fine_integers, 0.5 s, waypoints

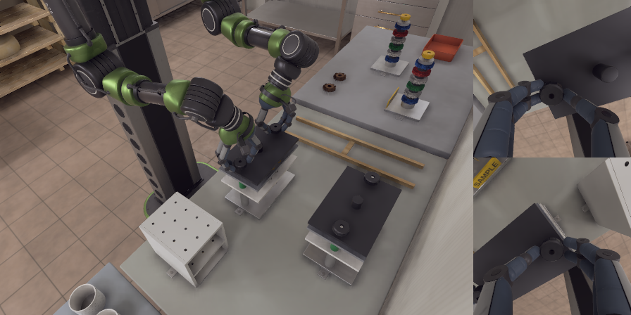R 495 -116 210, -1 -1 -100, -50 -87 2, 35, tips 0 -27 145, 12 26 146, -12 26 146. L 494 53 207, 2 0 -100, -44 -90 -1, 27, tips 0 23 144, 12 -21 146, -12 -21 146. Base. Camera 870 -500 800, -48 48 -73, 77 63 -9
49542,-11619,20986,30175,-8101,-155,3550,0,-2667,14542,1152,2580,14643,-1152,2605,14601,49385,5285,20678,-30572,7089,-266,2655,0,2290,14438,1151,-2081,14580,-1152,-2069,14593,0,0,0

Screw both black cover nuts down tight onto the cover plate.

49638,-11563,21085,30393,7680,12,2718,0,-2244,14534,1151,2107,14645,-1152,2153,14699,49521,5271,20969,-31417,-215,-214,3413,0,2667,14479,1151,-2372,14599,-1151,-2352,14614,6,2,1
